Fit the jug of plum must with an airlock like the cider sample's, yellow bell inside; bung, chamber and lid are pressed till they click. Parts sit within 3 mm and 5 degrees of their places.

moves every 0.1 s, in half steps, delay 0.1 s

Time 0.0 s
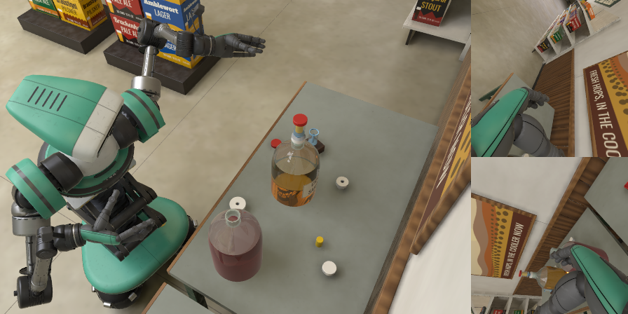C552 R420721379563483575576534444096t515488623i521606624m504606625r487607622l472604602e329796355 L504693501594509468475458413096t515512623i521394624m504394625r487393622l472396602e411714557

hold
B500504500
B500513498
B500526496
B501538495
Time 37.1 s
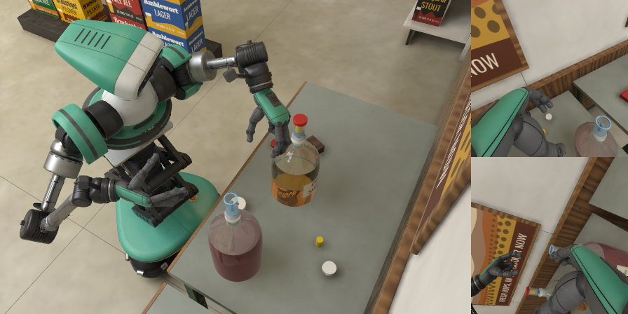C552 R443709397578483560562534429096t515488623i521606624m504606625r487607622l472604602e332771395 L504699409473591468423500564065t515493625i524413625m506414625r490460566l479461559e500708508

hold
L496496503 B500499500
B500493497
B501481492
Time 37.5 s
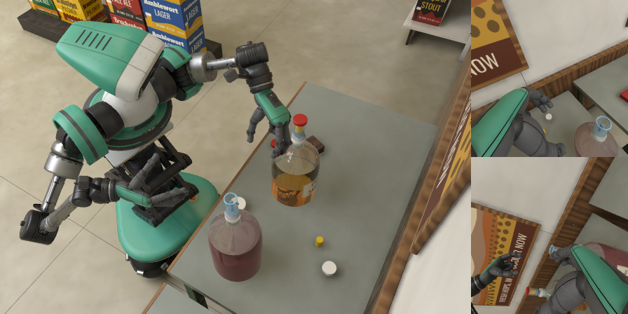C552 R443709397578483560562534429096t515488623i521606624m504606625r487607622l472604602e332771395 L504698409473591468423500564065t515493625i524413625m506414625r490460566l479461559e500708507

B502468487
B502456482
B502448478
B502442476
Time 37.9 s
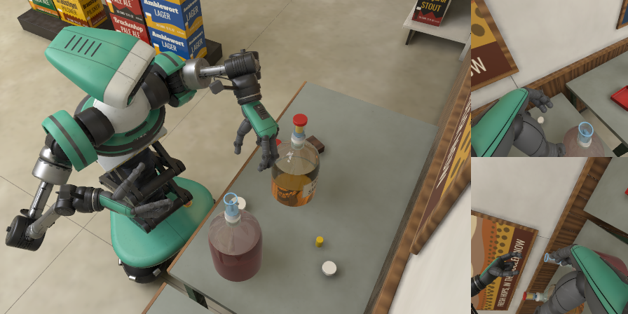C552 R435709389580483558560534427096t515488623i521606624m504606625r487607622l472604602e320771388 L496699399472591468425500566065t515493625i524413625m506414625r490460566l479461559e491708495

B502440476
B502441476
B502444477
B502450479
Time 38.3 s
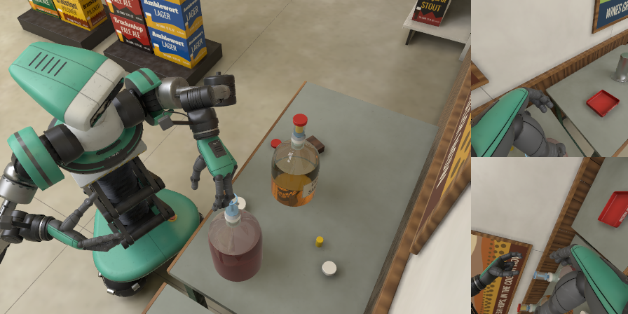C552 R405709365584483551554534423096t515488623i521606624m504606625r487607622l472604602e294771374 L467699370470591471431500572065t515493625i524413625m506414625r490460566l479461559e473708469

B502458483
B502470487
B501482492
hold
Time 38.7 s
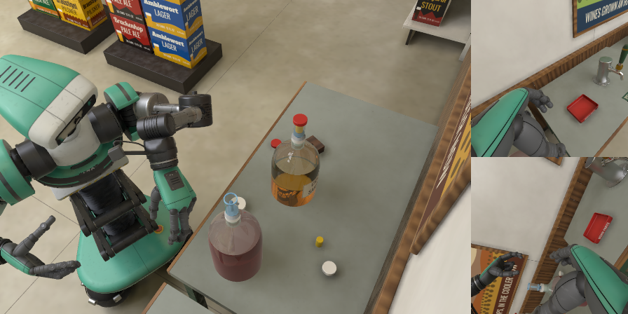C552 R385709351586482547550534420096t515488623i521606624m504606625r487607622l472604602e274771366 L447698353469591473434500575065t515493625i524413625m506414625r490460566l479461559e458708451

hold
hold
hold
hold
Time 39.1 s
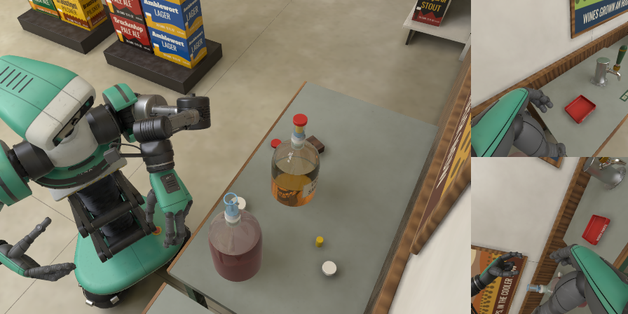C552 R383709350587483546549534420096t515488623i521606624m504606625r487607622l472604602e272771365 L445698351469591473435500576065t515493625i524413625m506414625r490460566l479461559e457708449

hold
hold
hold
hold
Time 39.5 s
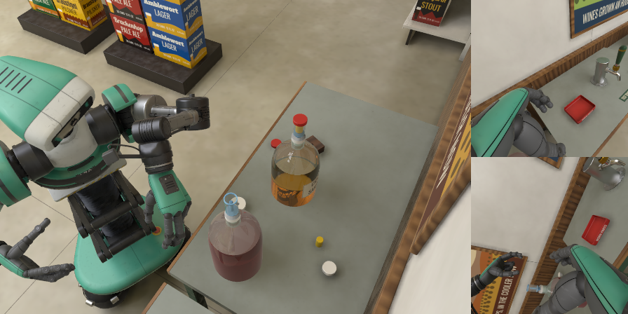C552 R383709349587483546549534420096t515488623i521606624m504606625r487607622l472604602e272771365 L445698351469591473435500576065t515493625i524413625m506414625r490460566l479461559e456708449

Lt500503500i498496501m500509498
Lt500510500i495489501m499527486
Lt500516499i493484499m499537467
Lt500516498i493486498m500531456
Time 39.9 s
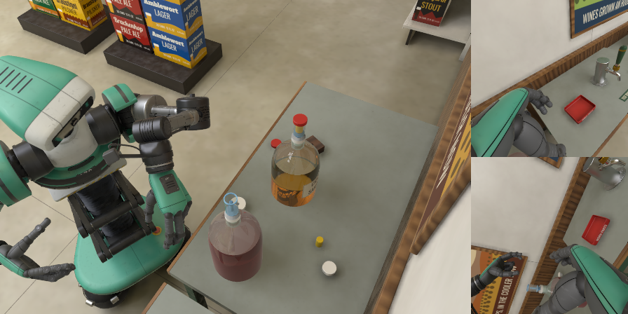C552 R383709349587483546549534420096t515488623i521606624m504606625r487607622l472604602e272771365 L445698351468591473435500576065t515494625i523411626m506419624r490460566l479461559e456708449

Lm501517468
Lm501505485
Lm501502493
Lm500500495
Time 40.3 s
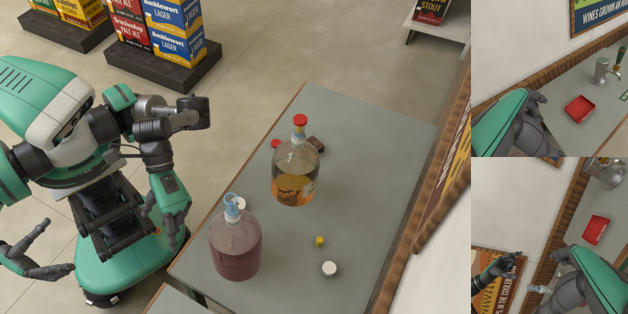C552 R383709349587483546549534420096t515488623i521606624m504606625r487607622l472604602e272771365 L445698351468591473435500576071t515511623i515395624m506456580r490460566l479461559e456708449

Lm500500496
L503500502t500492502i500507502
L518504508502496501500t500487502i500513502
L539510517503490504500t500484501i500516501
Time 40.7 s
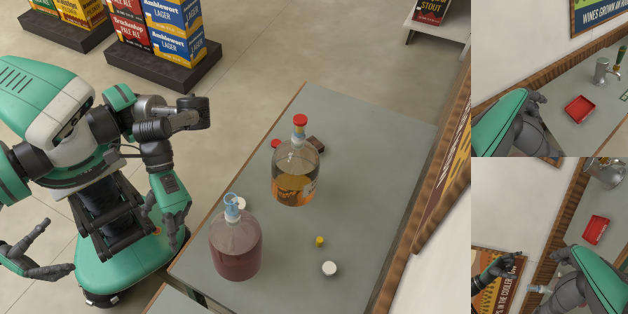C552 R383709349587483546549534420096t515488623i521606624m504606625r487607622l472604602e272771365 L445698351469591473435500576070t515511623i515396624m506456575r490460566l479461559e457708449

L565518523503484506500t500488500i500512500
L585528524503480506500t500491499i500510499
L597538519503478506500i500505500
L600546514504476505500t500493500i500505500
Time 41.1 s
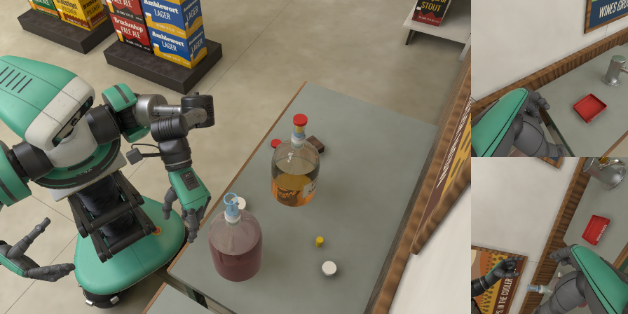C552 R383709349587483546549534420096t515488623i521606624m504606625r487607622l472604602e272771365 L455701354468590472429497570046t515495625i515412625m506456575r490460566l479461559e460710454

L600552510504474505500t500497500
L596558508504476505500t500492500i500508500m500500498r500500499
L593562510503476502500t500501500i500501500m500500499r500499500
L590566511503476502500t500494500i500507500m500500499r500500499
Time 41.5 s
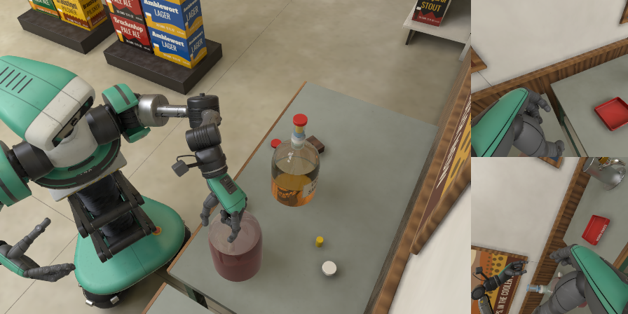C552 R383709349587483546549534420096t515488623i521606624m504606625r487607622l472604602e272771365 L476711357470590469418492556037t515489624i515418625m506456575r490460566l479461559e463715457

L588568515502474501500t500501500i500498500m500500501r500500501
L585570515503474499500
L582572521503476499500
L579574523503476499500
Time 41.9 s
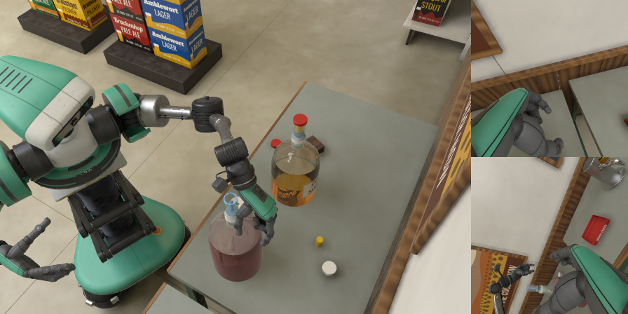C552 R383709349587483546549534420096t515488623i521606624m504606625r487607622l472604602e272771365 L498728360475590465408489538033t515486624i515421625m506456574r490460566l479461559e466721460

L578576529501474498500
L573576534501474498500
L570576539499474497500
L568578542499474497500
